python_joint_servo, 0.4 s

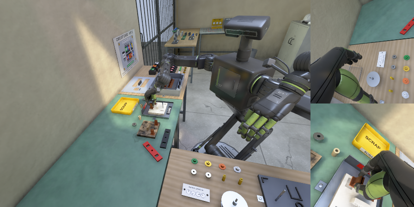R joints 90 48 -93 112 53 -93 100, 508 -239 930, 0 1 -100, 81 -59 0, 6, tips 15 32 124, 16 60 125, 7 45 63, -10 42 56, -22 42 51. L joints 105 85 -53 120 96 -104 35, 336 371 1172, 0 0 -100, -100 0 0, 96, tips 15 12 123, 21 -106 124, 4 -106 125, -13 -107 122, -28 -104 102. Torso joints 383. Base. Camera 739 587 1537, -25 -78 -58, -93 36 -8
right.servo_j([1.571, 0.844, -1.622, 1.953, 0.917, -1.630, 1.738])
right.gripper.move(0.006)
right.move_thumb(0.015, 0.032, 0.124)
right.move_index(0.016, 0.060, 0.125)
right.move_middle(0.007, 0.045, 0.063)
right.move_ring(-0.010, 0.042, 0.056)
right.move_little(-0.022, 0.042, 0.051)
left.servo_j([1.832, 1.483, -0.932, 2.095, 1.672, -1.808, 0.614])
left.gripper.move(0.096)
left.move_thumb(0.015, 0.012, 0.123)
left.move_index(0.021, -0.106, 0.124)
left.move_middle(0.004, -0.106, 0.125)
left.move_ring(-0.013, -0.107, 0.122)
left.move_little(-0.028, -0.104, 0.102)
torso.move(0.383)
base.move(0.000, 0.000, 0.000)

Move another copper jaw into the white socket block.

right.servo_j([1.547, 0.839, -1.631, 1.948, 0.894, -1.617, 1.750])
right.gripper.move(0.000)
right.move_thumb(0.016, 0.043, 0.121)
right.move_index(0.017, 0.048, 0.121)
right.move_middle(0.007, 0.045, 0.062)
right.move_ring(-0.011, 0.042, 0.056)
right.move_little(-0.021, 0.042, 0.052)
left.servo_j([1.832, 1.484, -0.932, 2.096, 1.673, -1.808, 0.614])
